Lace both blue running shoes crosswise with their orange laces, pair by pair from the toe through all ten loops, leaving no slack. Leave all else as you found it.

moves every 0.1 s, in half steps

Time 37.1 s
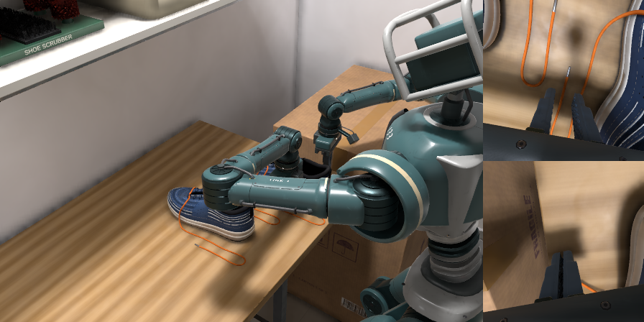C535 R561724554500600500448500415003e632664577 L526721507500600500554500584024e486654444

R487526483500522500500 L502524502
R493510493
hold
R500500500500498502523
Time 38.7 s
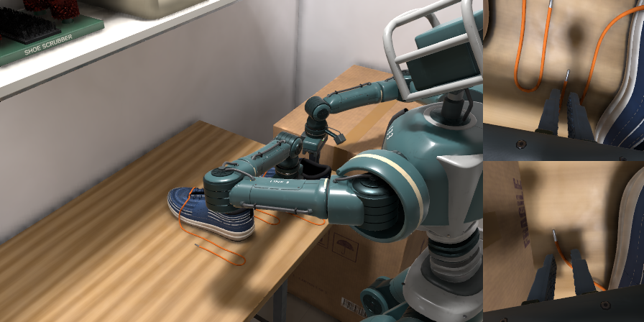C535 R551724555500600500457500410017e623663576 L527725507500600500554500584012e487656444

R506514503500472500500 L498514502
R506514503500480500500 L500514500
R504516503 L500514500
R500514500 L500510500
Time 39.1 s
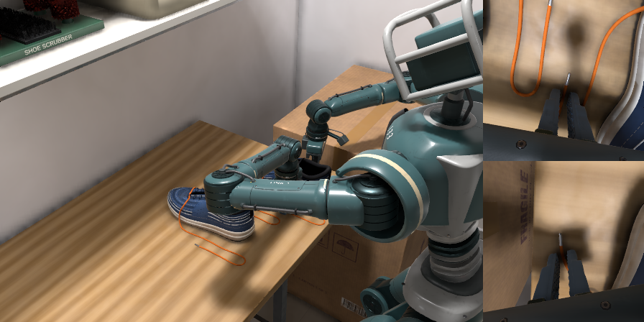C535 R552727556500600500470500405012e624664576 L527728507500600500554500584012e487658445

R500508500500500500488 L500506500500500500488
L500504500
hold
R500504502 L498502498
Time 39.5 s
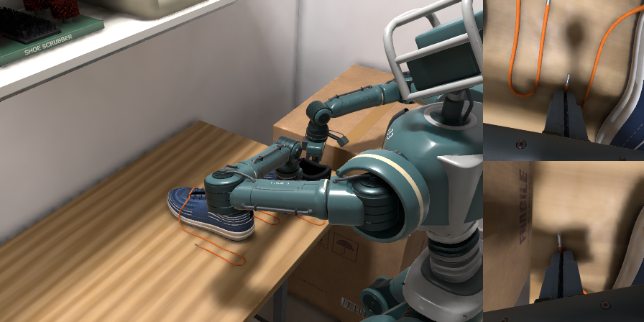C535 R552727556500600500471500404002e624664576 L527728508501600500554499584002e487658445

R500502502
hold
hold
hold
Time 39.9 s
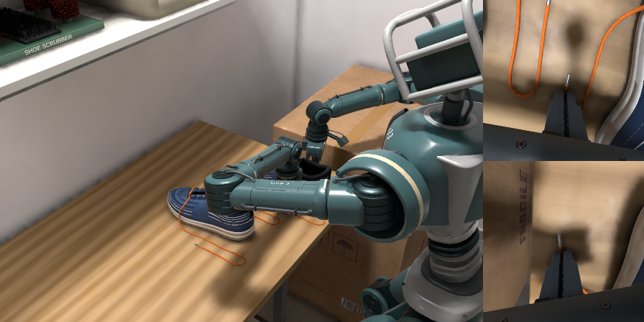C535 R552727556500600500470500404002e624664576 L527728508501600500554499584002e487658445

hold
hold
hold
hold
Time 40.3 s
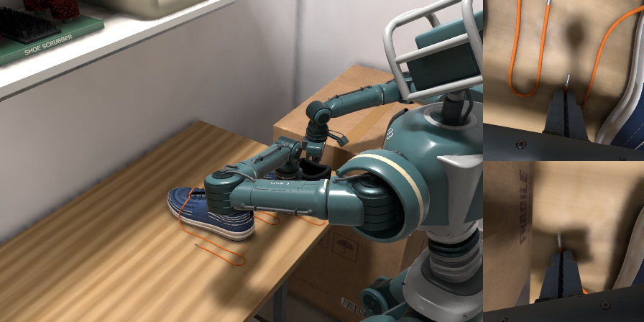C535 R552727556500600500470500404002e624664576 L527728508501600500553499584002e487658445

R497468506 L490456500500496500500
R494434511502500500500 L481412503500488500500
R495418515502492500500 L474396507500462500500
R500422520500482500500 L468408508500436500500
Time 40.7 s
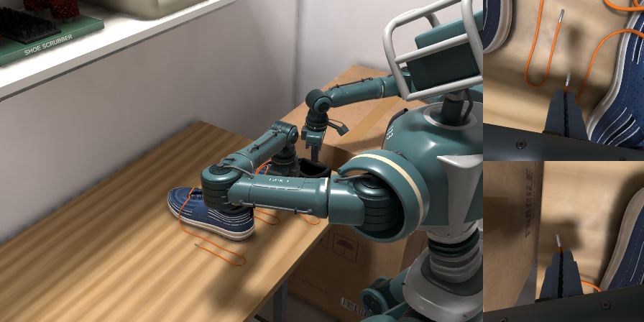C535 R552716558500600501473501404002e624659577 L523713508500600500542500591002e486651443

R503424529498472500500 L462416509500416500500e494458491
R506426536498464498500e506482503 L460420509500404500500e498458491
R508430542500460498500e511460506 L460420509500398500500e499460494
R511438549502462498500 L459422511502398500500e501458494
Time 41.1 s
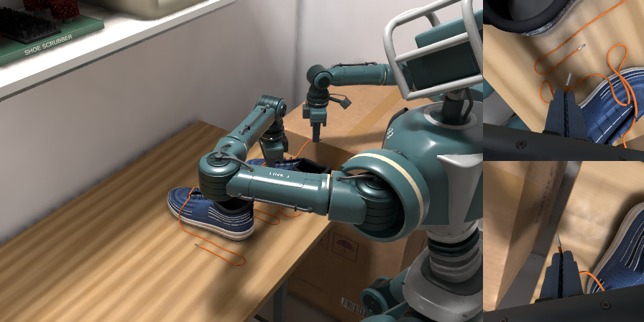C535 R553700565500600500497500400002e626652578 L515696510500600500475500597002e485643440

R516444558502466500500 L457422510502398502500
R519454564504470501500 L458420508500400502500
R521466571506474501500 L458422506500404500500
R524474578506478499500 L455426500502408500500
